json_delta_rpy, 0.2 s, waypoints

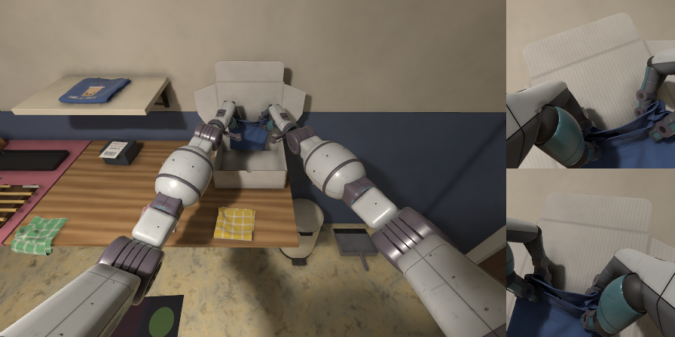R 1029 -42 974, 60 49 -64, 72 3 70, 3, tips 21 40 154, 31 64 155, 6 64 156. L 1029 68 985, 67 -28 -69, -72 1 -70, 4, tips 21 -40 154, 30 -64 155, 6 -64 154. Base. Head 0 43. Camera 165 0 1504, 73 0 -68, 0 -100 0

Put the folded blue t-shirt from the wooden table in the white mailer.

{"right": {"position": {"x": -2.0, "y": 1.0, "z": -22.0}, "rotation": {"roll": -0.4, "pitch": 2.8, "yaw": -1.4}, "grip": 0.00, "thumb": {"thumb_x": 2.0, "thumb_y": 20.4, "thumb_z": -5.9}, "index": {"index_x": -1.7, "index_y": -9.4, "index_z": -3.7}, "middle": {"middle_x": 0.5, "middle_y": -7.6, "middle_z": -3.6}}, "left": {"position": {"x": -3.0, "y": 0.0, "z": -22.0}, "rotation": {"roll": -0.5, "pitch": 3.0, "yaw": -1.5}, "grip": 0.00, "thumb": {"thumb_x": 1.3, "thumb_y": -18.8, "thumb_z": -5.7}, "index": {"index_x": -0.9, "index_y": 12.9, "index_z": -4.7}, "middle": {"middle_x": 0.0, "middle_y": 4.4, "middle_z": -1.5}}, "base": {"forward": 0.0, "left": -0.2, "turn_left": 0.0}, "head": {"pan": -0.1, "tilt": 0.0}}
